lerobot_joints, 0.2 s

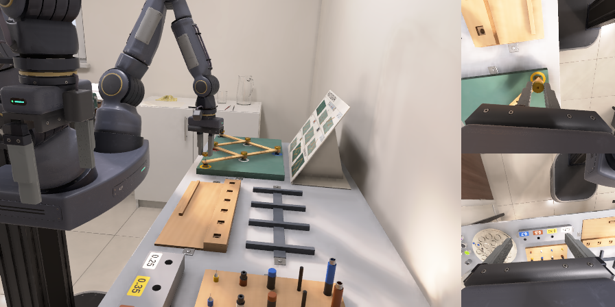R joints 16 -10 -15 113 -21 67 -25, 268 -420 255, 0 0 -100, 0 100 0, 110. L joints -5 22 -19 132 -30 25 94, 319 262 76, 0 -1 -100, -98 19 0, 24. Torso joints 531. Base. Camera 543 -799 430, -12 94 -31, 99 14 4
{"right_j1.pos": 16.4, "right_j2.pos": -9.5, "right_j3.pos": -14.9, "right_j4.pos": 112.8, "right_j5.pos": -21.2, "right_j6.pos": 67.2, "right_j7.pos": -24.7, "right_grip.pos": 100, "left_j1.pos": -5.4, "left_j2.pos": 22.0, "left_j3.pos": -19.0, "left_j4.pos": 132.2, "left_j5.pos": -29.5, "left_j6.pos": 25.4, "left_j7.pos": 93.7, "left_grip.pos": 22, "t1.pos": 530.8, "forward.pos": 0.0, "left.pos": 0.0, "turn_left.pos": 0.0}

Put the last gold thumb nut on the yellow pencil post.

{"right_j1.pos": 16.4, "right_j2.pos": -9.6, "right_j3.pos": -14.9, "right_j4.pos": 112.8, "right_j5.pos": -21.2, "right_j6.pos": 67.1, "right_j7.pos": -24.6, "right_grip.pos": 100, "left_j1.pos": -7.4, "left_j2.pos": 23.5, "left_j3.pos": -22.1, "left_j4.pos": 132.1, "left_j5.pos": -27.9, "left_j6.pos": 23.7, "left_j7.pos": 101.1, "left_grip.pos": 0, "t1.pos": 530.8, "forward.pos": 0.1, "left.pos": -0.2, "turn_left.pos": 0.0}
